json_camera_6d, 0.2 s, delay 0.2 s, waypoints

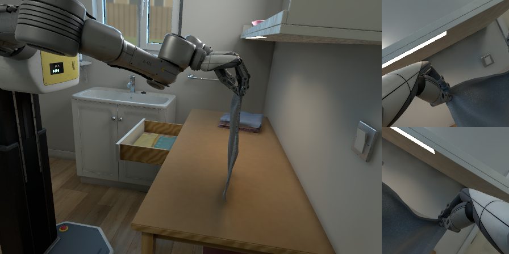R 152 -115 789, 51 79 34, 86 -44 -27, 0, tips 17 42 135, 26 54 136, 9 54 136, -12 51 132. L 181 -185 996, 46 89 3, -86 44 27, 0, tips 17 -39 135, 25 -55 136, 8 -54 137, -11 -52 132. Base. Camera 1363, 8 -94 -33
{"right": {"position": [0.152, -0.115, 0.789], "rotation": [0.062, -0.429, 0.901, 0.855, -0.443, -0.270], "gripper": 0.000, "thumb": [0.017, 0.042, 0.135], "index": [0.026, 0.054, 0.136], "middle": [0.009, 0.054, 0.136], "ring": [-0.012, 0.051, 0.132]}, "left": {"position": [0.181, -0.185, 0.996], "rotation": [-0.230, 0.150, -0.961, -0.855, 0.440, 0.274], "gripper": 0.000, "thumb": [0.017, -0.039, 0.135], "index": [0.025, -0.055, 0.136], "middle": [0.008, -0.054, 0.137], "ring": [-0.011, -0.052, 0.132]}, "base": [0.000, 0.000, 0.000]}

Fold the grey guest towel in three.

{"right": {"position": [0.147, -0.111, 0.791], "rotation": [0.062, -0.430, 0.901, 0.855, -0.443, -0.270], "gripper": 0.000, "thumb": [0.022, 0.077, 0.118], "index": [0.019, 0.033, 0.126], "middle": [0.006, 0.044, 0.130], "ring": [-0.012, 0.051, 0.132]}, "left": {"position": [0.176, -0.182, 0.998], "rotation": [-0.230, 0.151, -0.961, -0.856, 0.438, 0.274], "gripper": 0.000, "thumb": [0.021, -0.078, 0.117], "index": [0.019, -0.034, 0.126], "middle": [0.005, -0.041, 0.130], "ring": [-0.011, -0.053, 0.132]}, "base": [0.000, 0.000, 0.000]}
